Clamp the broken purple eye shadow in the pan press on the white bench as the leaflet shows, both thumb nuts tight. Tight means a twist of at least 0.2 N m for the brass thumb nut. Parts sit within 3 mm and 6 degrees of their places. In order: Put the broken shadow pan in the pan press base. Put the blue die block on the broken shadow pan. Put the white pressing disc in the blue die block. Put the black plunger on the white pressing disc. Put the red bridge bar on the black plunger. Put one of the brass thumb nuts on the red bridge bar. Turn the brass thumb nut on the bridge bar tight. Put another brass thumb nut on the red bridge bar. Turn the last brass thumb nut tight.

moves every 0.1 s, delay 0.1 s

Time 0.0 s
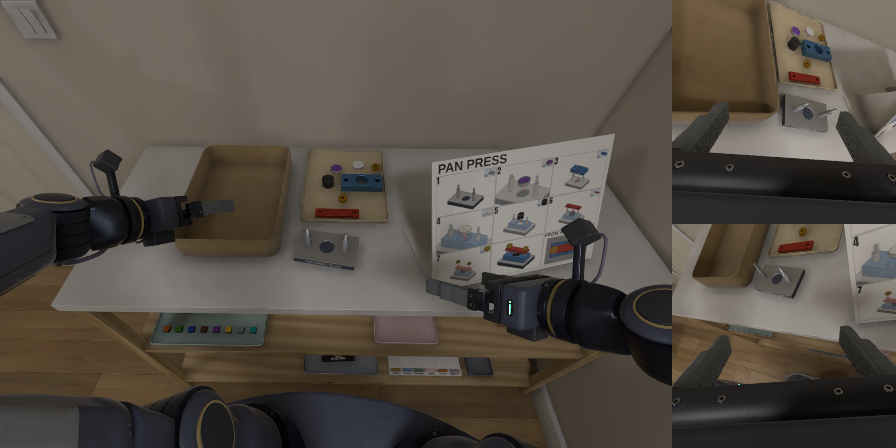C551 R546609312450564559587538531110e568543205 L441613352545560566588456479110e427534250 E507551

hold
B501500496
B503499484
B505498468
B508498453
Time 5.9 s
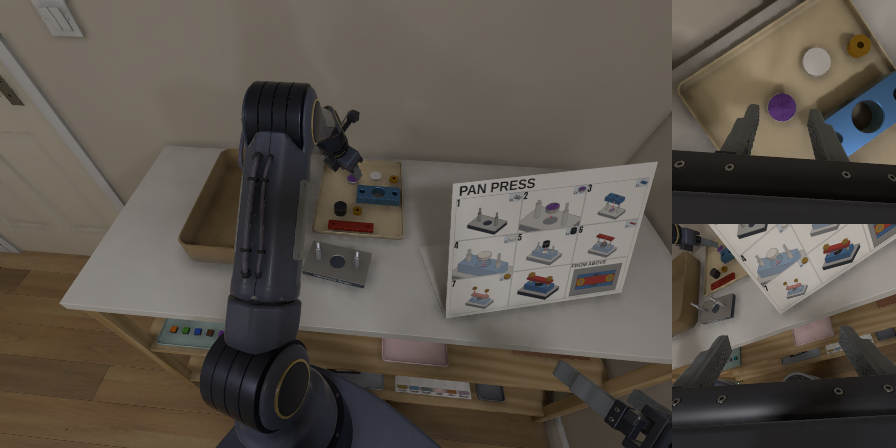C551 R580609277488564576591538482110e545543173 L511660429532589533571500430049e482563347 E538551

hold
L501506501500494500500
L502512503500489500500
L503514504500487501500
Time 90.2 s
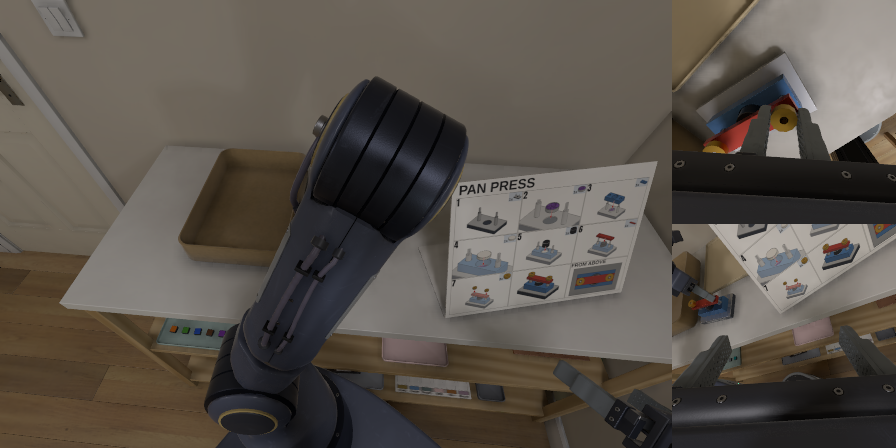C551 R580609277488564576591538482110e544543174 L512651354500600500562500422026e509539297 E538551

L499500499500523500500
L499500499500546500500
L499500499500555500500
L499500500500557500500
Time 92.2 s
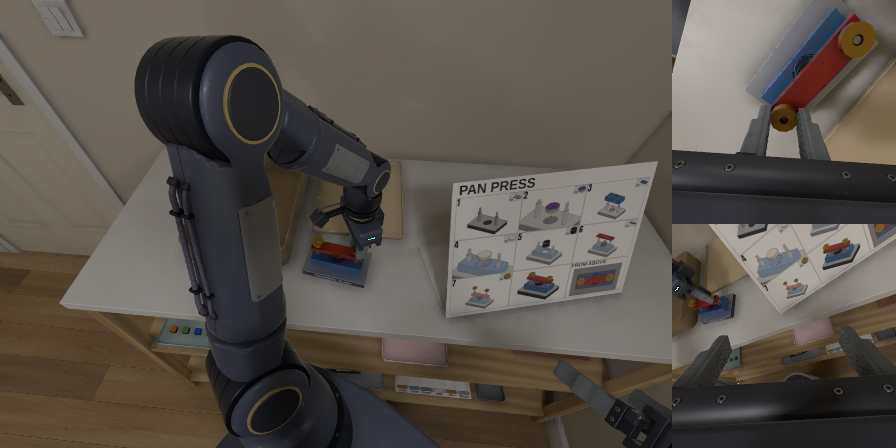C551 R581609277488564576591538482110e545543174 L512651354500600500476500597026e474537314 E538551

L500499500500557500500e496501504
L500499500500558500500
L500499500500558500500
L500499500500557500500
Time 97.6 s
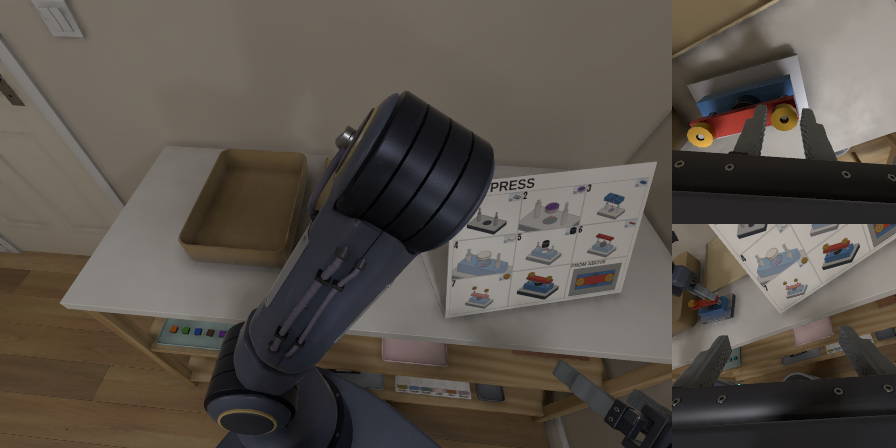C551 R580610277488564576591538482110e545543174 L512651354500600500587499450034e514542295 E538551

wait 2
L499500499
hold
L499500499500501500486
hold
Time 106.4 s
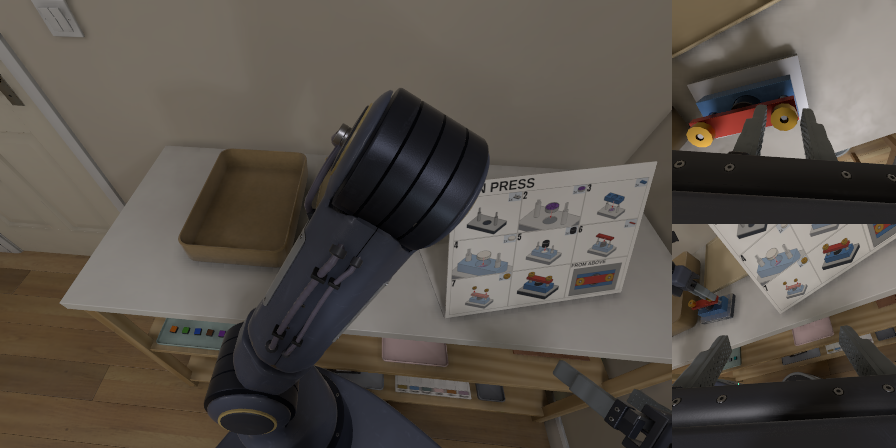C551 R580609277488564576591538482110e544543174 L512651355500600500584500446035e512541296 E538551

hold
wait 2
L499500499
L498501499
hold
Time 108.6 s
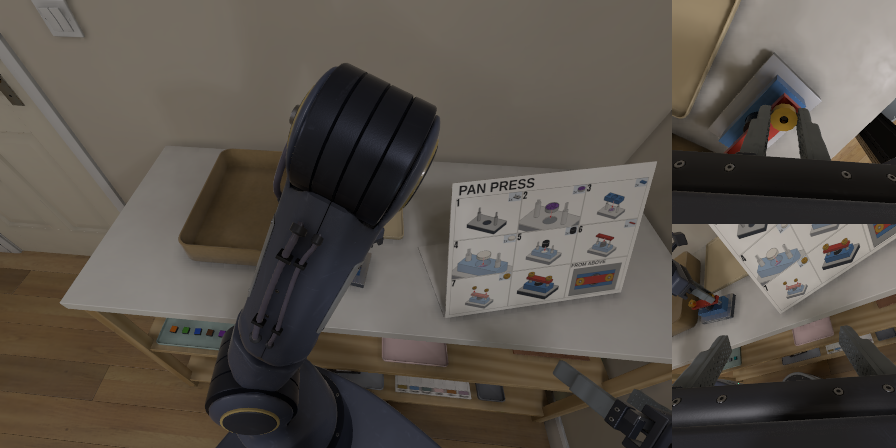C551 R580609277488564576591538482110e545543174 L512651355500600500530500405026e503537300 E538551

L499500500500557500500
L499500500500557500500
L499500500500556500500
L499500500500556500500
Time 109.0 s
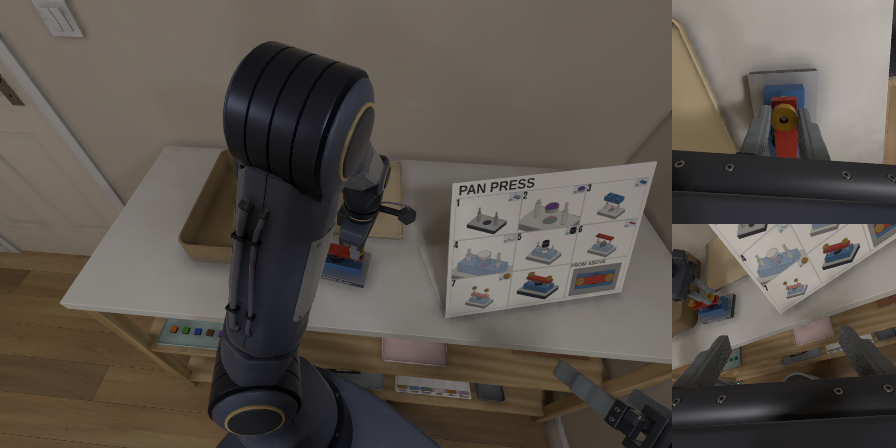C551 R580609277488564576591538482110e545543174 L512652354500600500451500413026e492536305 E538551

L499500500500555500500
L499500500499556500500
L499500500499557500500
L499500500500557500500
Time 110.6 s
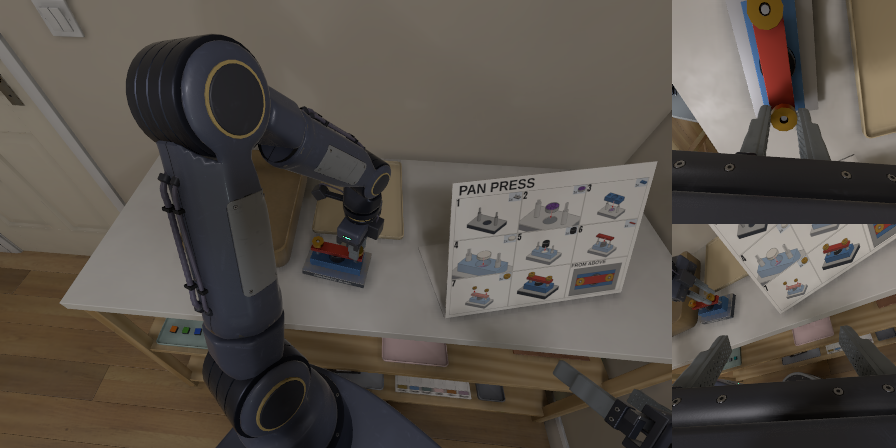C551 R580609277488564576591538482110e545543174 L512652354500600500557500582026e470538317 E538551

L499500500500557500500
L499500500500556500500e497502503
L499500500500556500500
L499500500500556500500
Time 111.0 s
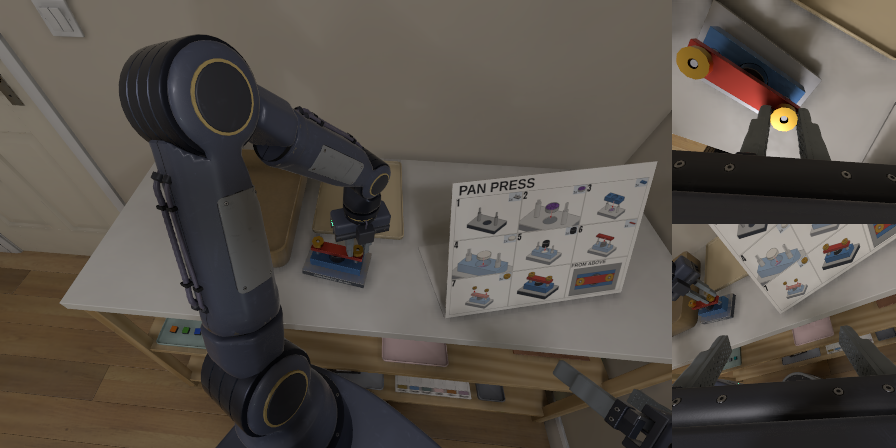C551 R580609277488564576591538482110e545543174 L512652354500600500599500516026e468539318 E538551

L499500500500556500500
L499500500500552500500
L499500500500535500500
hold
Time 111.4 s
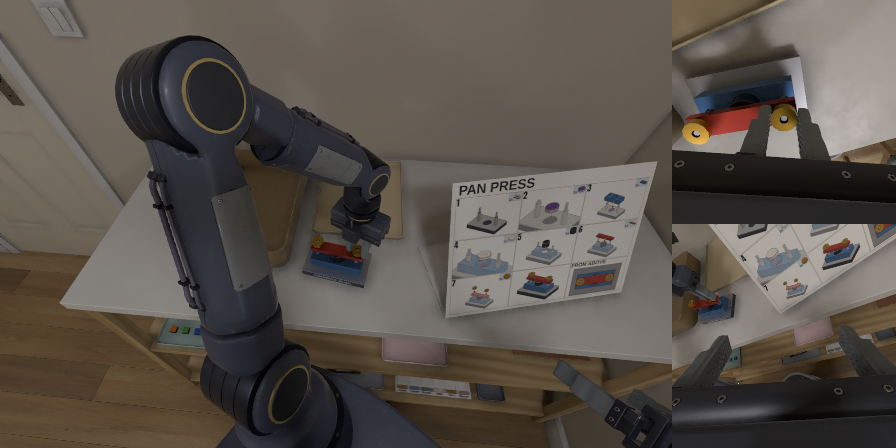C551 R580609277488564576591538482110e545543174 L512652354500600500581500441026e465540320 E538551

hold
hold
L499500500500500500510
L499500500500500500508
hold
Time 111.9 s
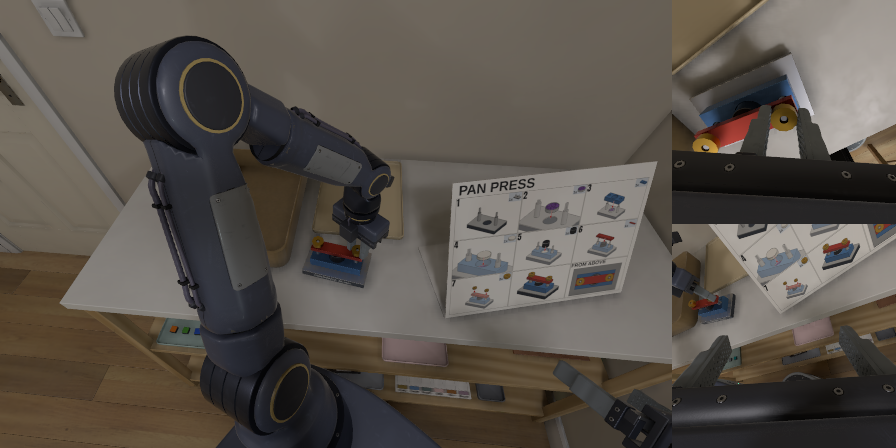C551 R580609277488564576591538482110e545543174 L512652354500600500573500431026e465540320 E538551

hold
hold
hold
L500499499500488500500
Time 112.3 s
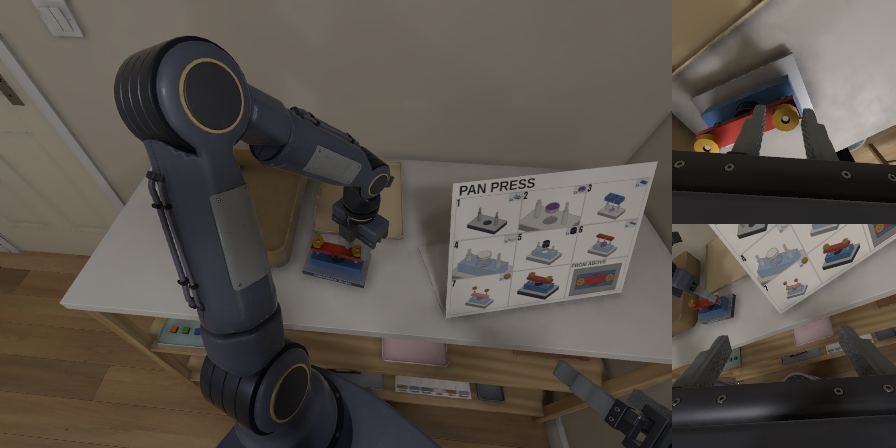C551 R581609277488564576591538482110e545543174 L511652355500600500573500431036e465540320 E538551

L500499499500467500500
L500499499500451500500
L500500499500445500500
L500500499500445501500
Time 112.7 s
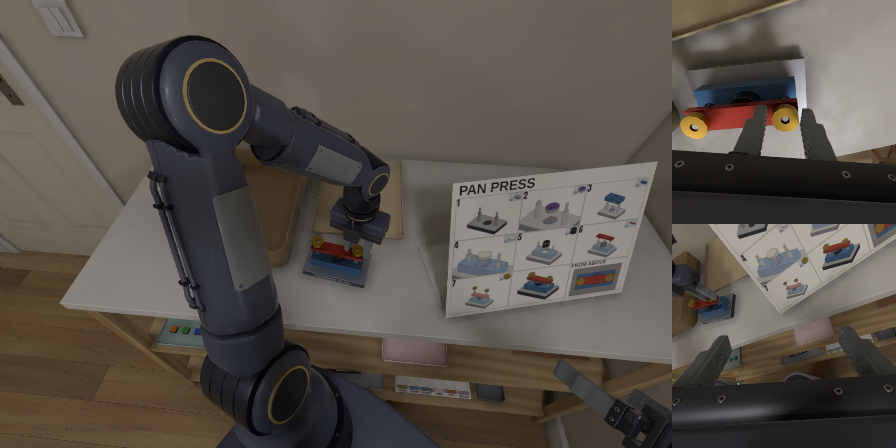C551 R581609277488564576591538482110e545543174 L512652355500600500594500465034e466540319 E538551

L499500499500445501500
L499499500500446500500
L499499499500445500500
L500499499500445500500
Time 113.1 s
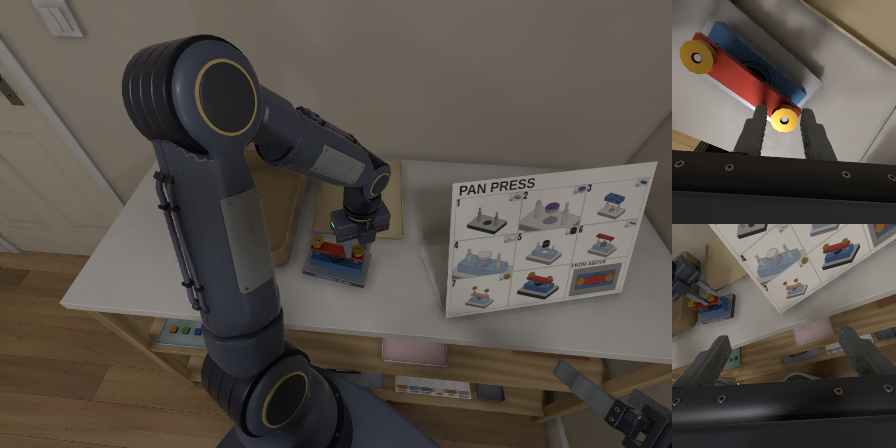C551 R581609277488564576591538482110e545543174 L511652355500600500591500541034e469539318 E538551

L500500499500445500500e510497495
L500500500500446500500
L500500500500446501500
L500499500500445501500
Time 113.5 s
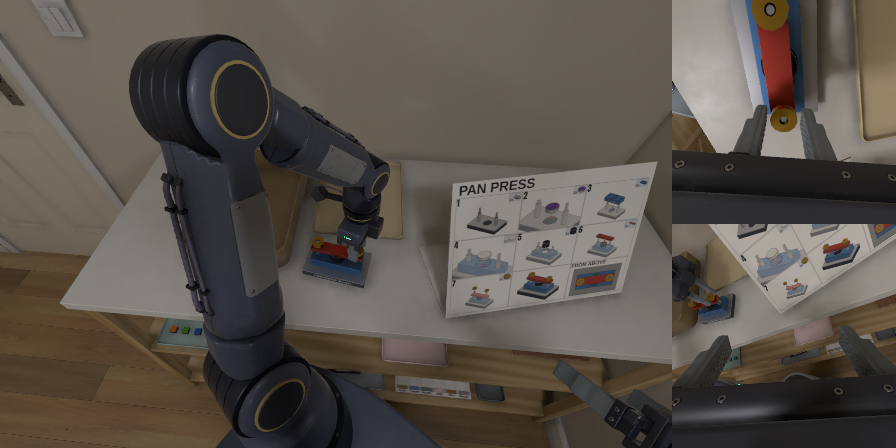C551 R581609277488564576591538482110e545543174 L512652354500600500535500594034e472538316 E538551

L500499499500446500500
L499499499501445500500
L499500499500446500500
L500500499500445500500
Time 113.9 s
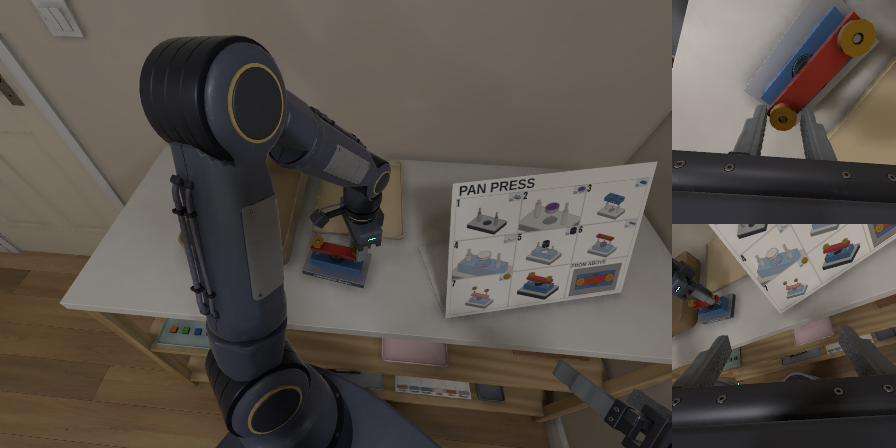C551 R581609277488564576591538482110e545543174 L512652354500600500458500591034e475537314 E538551

L500500500500445500500
L500499499500446500500
L499499500500446500500e514498492
L499500499500445500500
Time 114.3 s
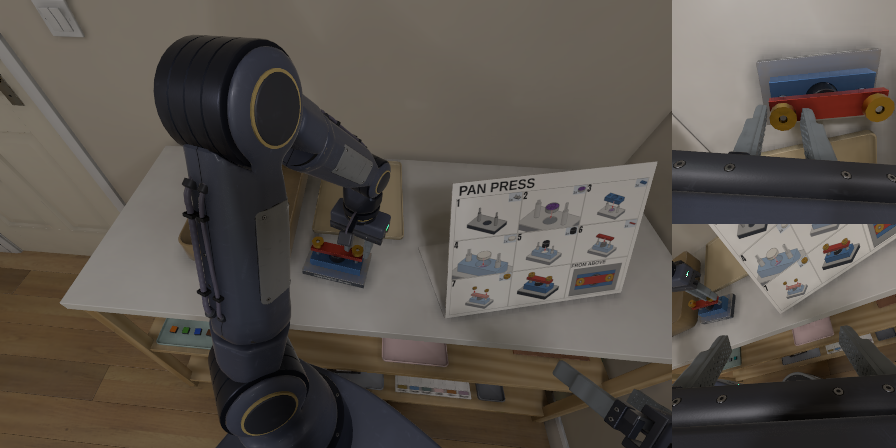C551 R581609277488564576591538482110e545543174 L512652354500600500406500535034e479536312 E538551

L500500499500446500500
L500500499500446500500
L500499500500445500500
L500499500500446500500
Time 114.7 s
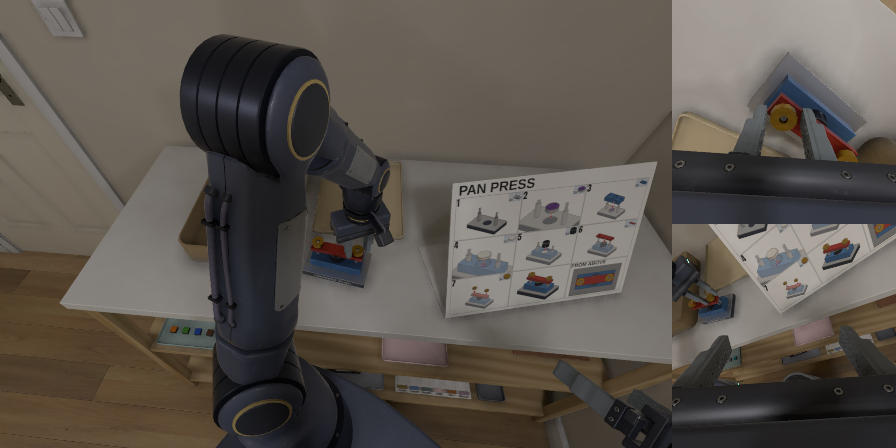C551 R581609277488564576591538482110e545543174 L512652354500600500409500458034e486536309 E538551

L499499500500445500500
L499500499500445500500
L499500499500446500500
L500500499500445501500
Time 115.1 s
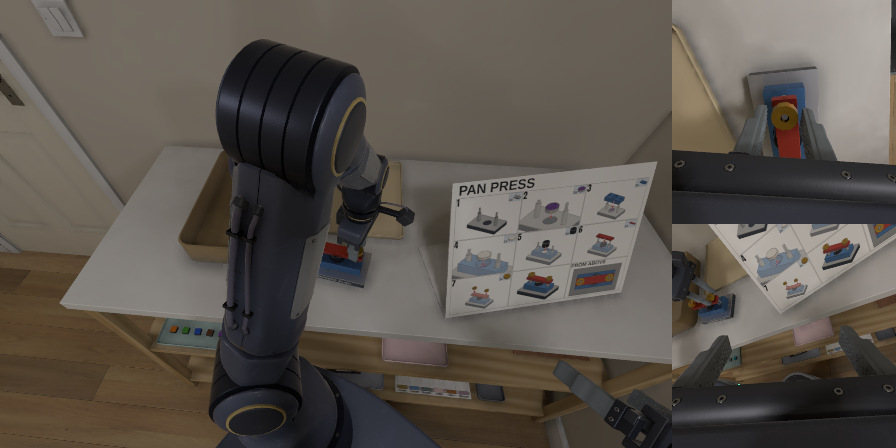C551 R581609277488564576591538482110e545543174 L511652355500600500465500406034e493536305 E538551

L500499500500446501500
L500499500501445500500
L499500499501447500500
L499500499500458500500
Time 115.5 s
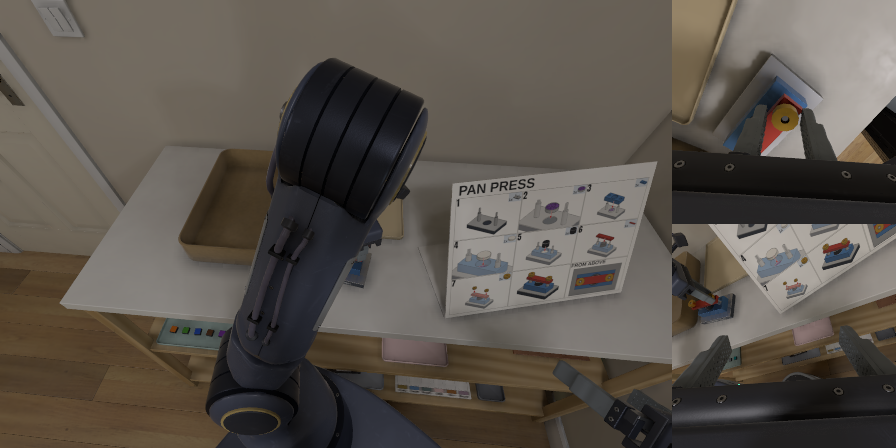C551 R580609277488564576591538482110e545543174 L512652355500600500542500409034e504538300 E538551

L500500500500479500500
hold
hold
hold
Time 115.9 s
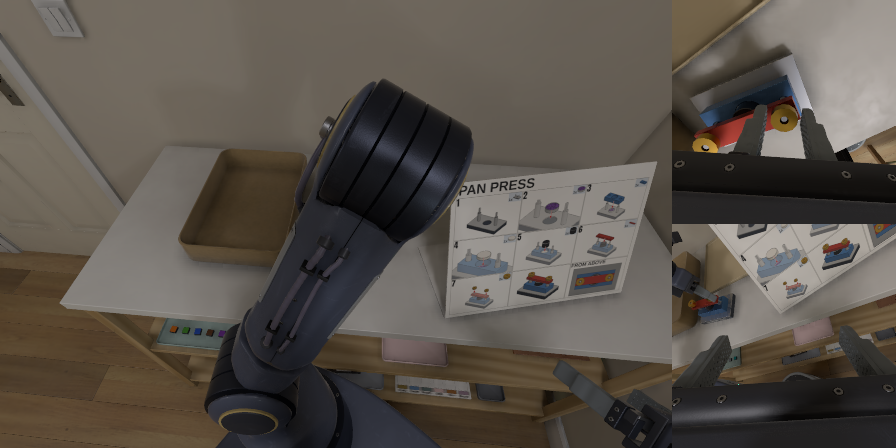C551 R580609277488564576591538482110e545543174 L512652355500600500574500432034e510540298 E538551

L499499499500500500486
hold
hold
hold
hold
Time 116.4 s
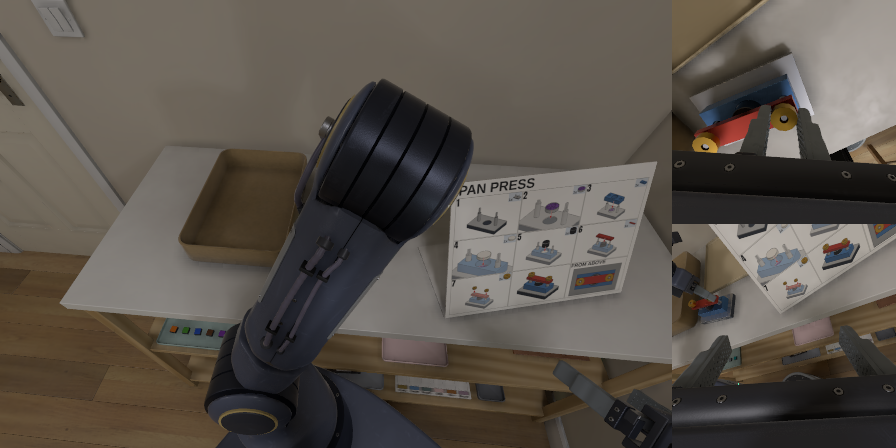C551 R580609277488564576591538482110e545543174 L512652354500600500574500432026e510540297 E538551

hold
L499500500500512500500
L499500500500533500500
L499500500500549500500
L499500500500554500500
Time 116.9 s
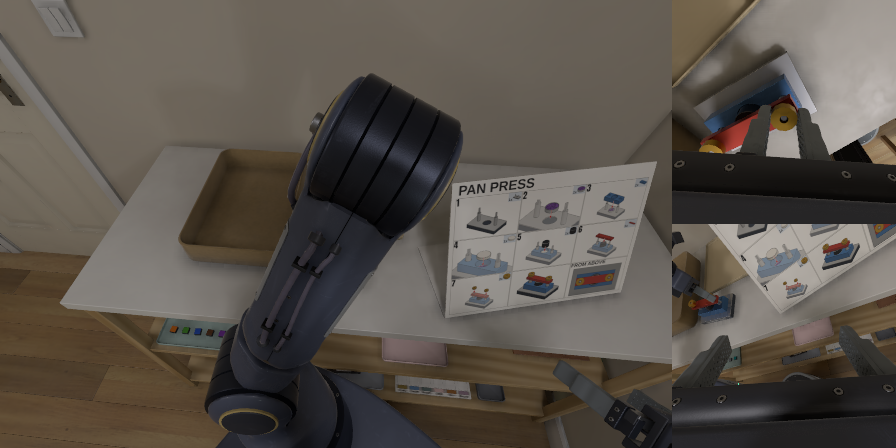C551 R580609277488564576591538482110e545543174 L511652354500600500558500419026e507539299 E538551

L499500500500554499500
L499500500499555499500
L499500500499554500500
L499500500500554500500
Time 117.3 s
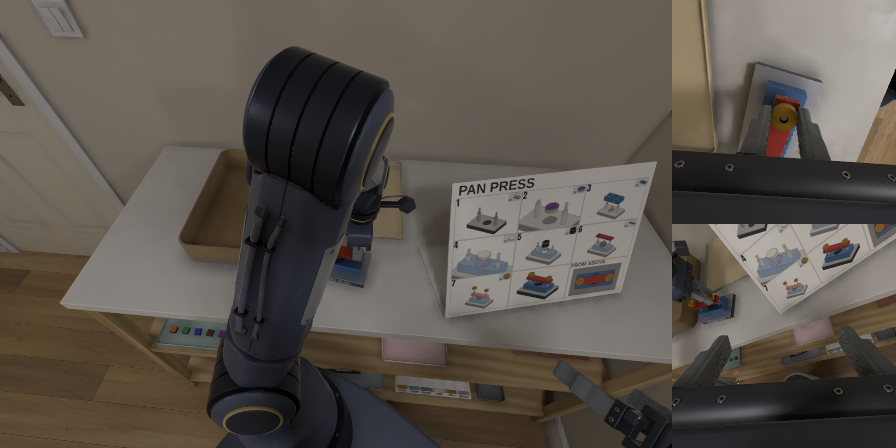C551 R580609277488564576591538482110e545543174 L512652355500600500483500401026e495536304 E538551

L499500500500555500500
L499500500500554500500
L499500500500554500500
L499500500500554500500
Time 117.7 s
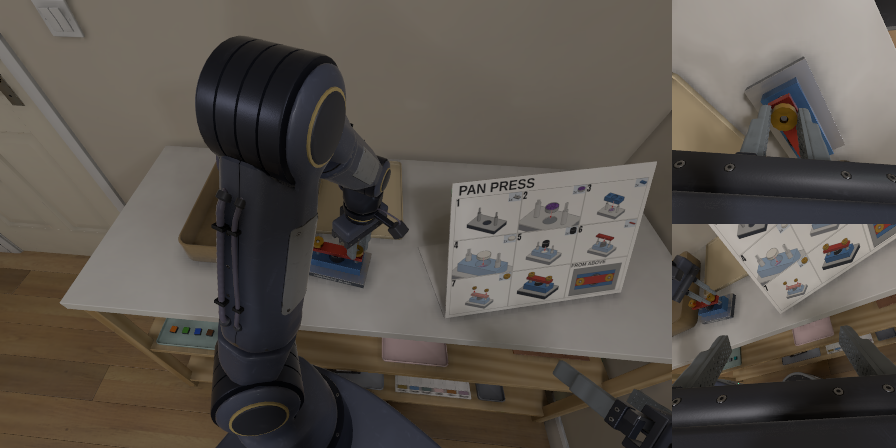C551 R580609277488564576591538482110e545543174 L512652354500600500419500442026e487535308 E538551

L499500500499554500500
L499500500499555500500
L499500500500555500500
L499500500500554500500
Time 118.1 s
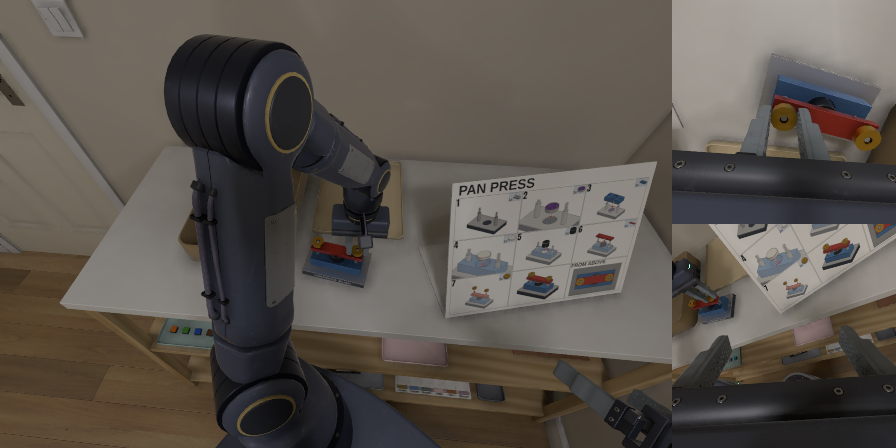C551 R580609277488564576591538482110e545543174 L512652354500600500401500516026e480536312 E538551

L499500500500554500500
L499500500500554500500
L499500500500555500500
L499500500500554500500
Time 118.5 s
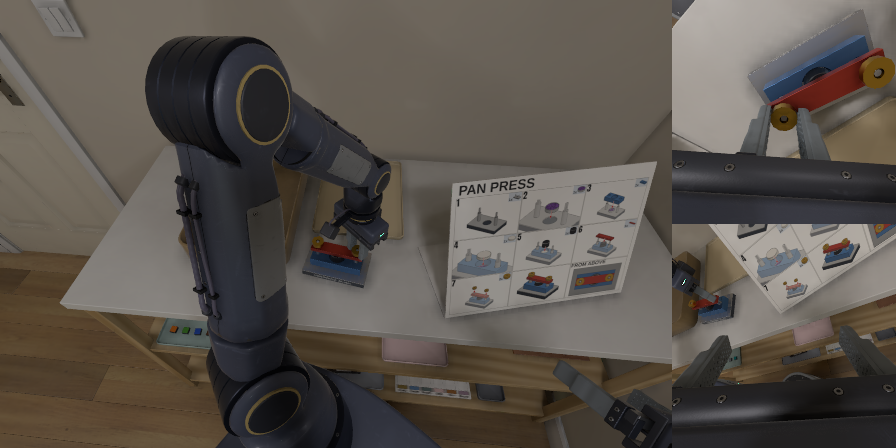C551 R580609277488564576591538482110e545543174 L512652354500600500442500582026e476537314 E538551

L499500500500554500500
L499500500500555500500
L499500500500554500500
L499500500500555500500
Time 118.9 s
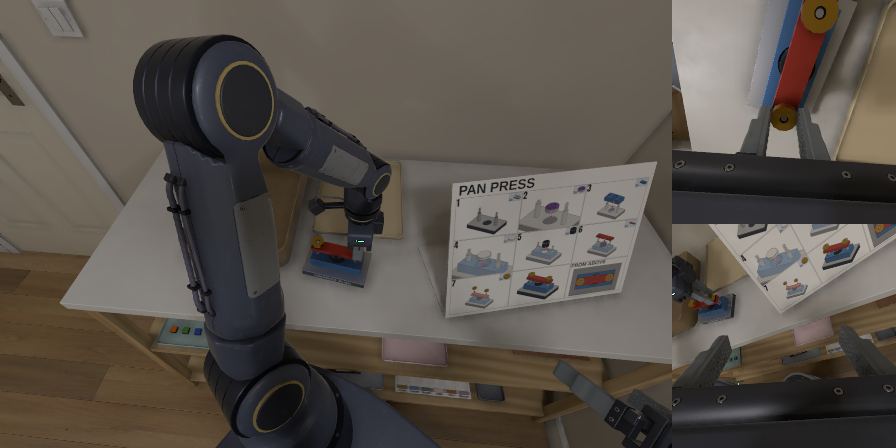C551 R580609277488564576591538482110e545543174 L512652354500600500516500599026e472538316 E538551

L499500500500554500500
L499500500500554500500e496502503
L499500500500555500500
L499500500500554500500
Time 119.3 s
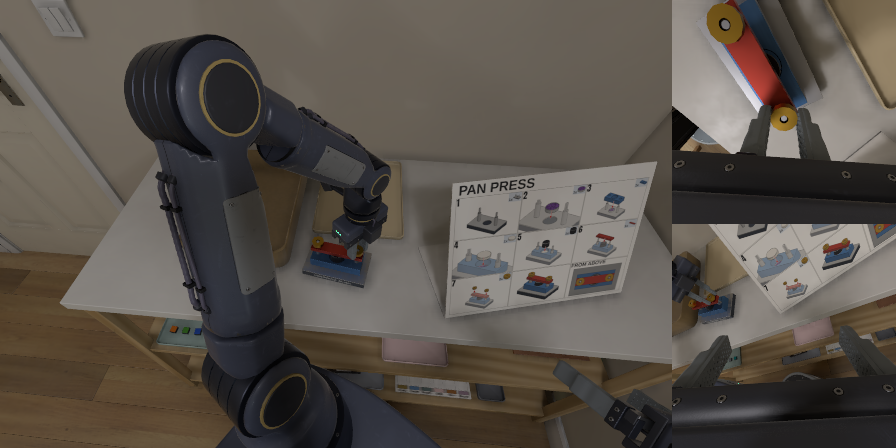C551 R581609277488564576591538482110e545543174 L512652354500600500581500558026e469539318 E538551

L499500500500554500500
L499500500500555500500
L499500500500554500500
L499500500500555500500
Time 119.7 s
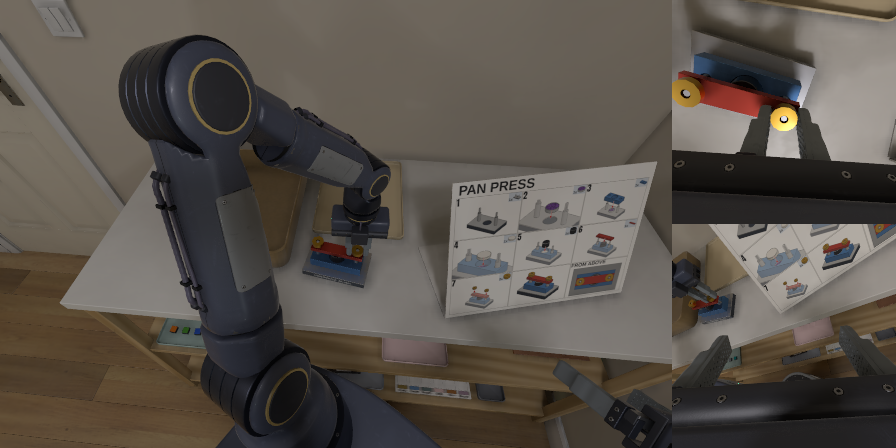C551 R581609277488564576591538482110e545543174 L512652354500600500599500484026e467540319 E538551

L499500500500543500500
L499500500500523500500
hold
hold
